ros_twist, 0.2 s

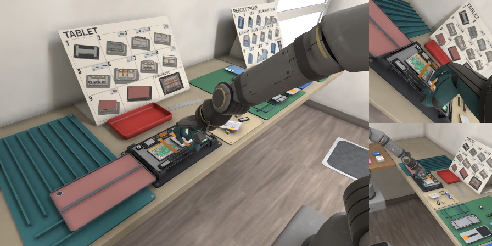R 466 0 888, 0 0 -100, 100 -1 0, 12, tips 14 22 90, 14 57 92, 5 37 62. Base. Camera 127 355 1303, 58 -58 -57, -69 -72 4

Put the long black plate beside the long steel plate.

twist: {linear: {x: -0.005, y: 0.001, z: 0.000}, angular: {x: 0.00, y: 0.00, z: 0.00}}
gripper: {position: 0.012}
thumb: {thumb_x: 0.000, thumb_y: 0.000, thumb_z: 0.000}
index: {index_x: 0.000, index_y: 0.000, index_z: 0.000}
middle: {middle_x: 0.000, middle_y: 0.000, middle_z: 0.000}
cmd_vel: {linear: {x: 0.000, y: 0.000}, angular: {z: 0.00}}
